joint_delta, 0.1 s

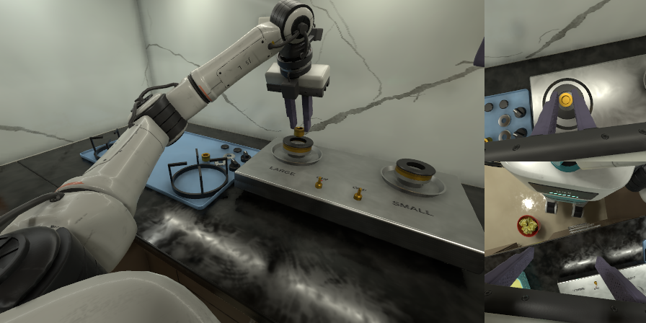R joints 159 -5 -110 52 -20 115 -120, 304 27 353, 0 0 -100, 0 100 0, 128. L joints 100 56 -66 82 -110 101 39, 583 434 158, 45 16 -88, 34 -94 0, 27. Torso joints 217. Base. Head 54 29. Camera 124 73 353, 52 71 -48, 81 -59 0

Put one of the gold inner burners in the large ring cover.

R500499500499500500500500 L482513499518500486508473 B500500500 E499500
